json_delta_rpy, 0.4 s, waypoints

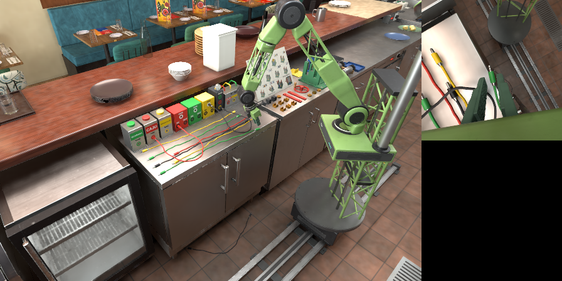R 586 -9 918, -37 -14 -92, -49 87 6, 21. Base. Camera 756 1445 1913, 6 -79 -61, -100 -7 -1

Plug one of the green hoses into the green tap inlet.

{"arm": {"position": {"x": 1.5, "y": -0.8, "z": -44.7}, "rotation": {"roll": 0.1, "pitch": 0.0, "yaw": -0.4}}, "base": {"forward": -0.1, "left": 0.0, "turn_left": 0.0}}
